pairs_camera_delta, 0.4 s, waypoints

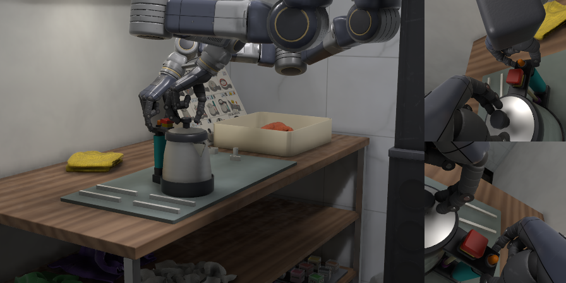R -148 -43 1693, 1 98 20, -76 14 -63, 20, tips 16 22 124, 16 71 125, 6 45 63, -10 43 56, -22 41 51. L -64 -60 1593, 1 98 20, 99 1 -12, 34, tips 15 -23 124, 24 -71 125, 7 -71 125, -10 -40 66, -22 -39 59. Base. Camera 456, -1 -98 -20

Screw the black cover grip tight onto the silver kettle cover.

R: position x=+0 y=+0 z=+0 rotation rx=+0.0 ry=+0.0 rz=+0.0 grip=-15 thumb thumb_x=+2 thumb_y=+21 thumb_z=-6 index index_x=+2 index_y=-20 index_z=-6 middle middle_x=+0 middle_y=+0 middle_z=+0 ring ring_x=+0 ring_y=+0 ring_z=+0 little little_x=+0 little_y=+0 little_z=+0 | L: position x=+0 y=+0 z=+1 rotation rx=+0.0 ry=-0.5 rz=-0.1 grip=+1 thumb thumb_x=+0 thumb_y=+0 thumb_z=+0 index index_x=+0 index_y=+0 index_z=+0 middle middle_x=+0 middle_y=-1 middle_z=+0 ring ring_x=+0 ring_y=+0 ring_z=+0 little little_x=+0 little_y=+0 little_z=+0 | base forward=+0 left=+0 turn_left=+0.0
